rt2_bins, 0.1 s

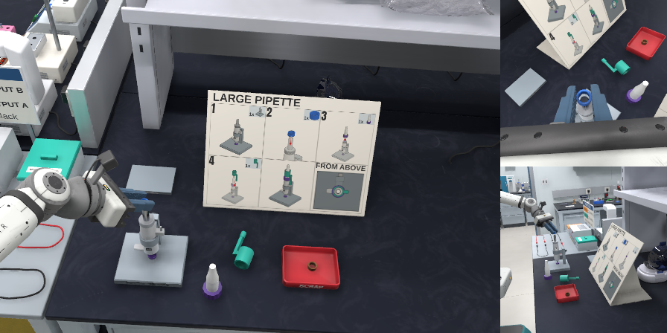R 529 -130 226, 58 -50 -64, -65 -76 0, 20. Camera -37 -391 977, 68 7 -73, 16 -98 6

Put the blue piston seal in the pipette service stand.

0 128 128 125 128 128 128 255
